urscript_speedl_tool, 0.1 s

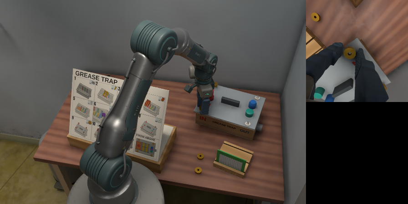R 152 1058 996, 0 100 0, -17 -1 98, 35. Base. Camera 1197, -4 72 69, 100 6 0

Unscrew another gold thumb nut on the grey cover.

speedl(in_tool([-0.040, -0.010, 0.006, 0.03, -0.02, 2.15]), a=5)
rq_move(155)
set_base([0.000, 0.000, 0.00])
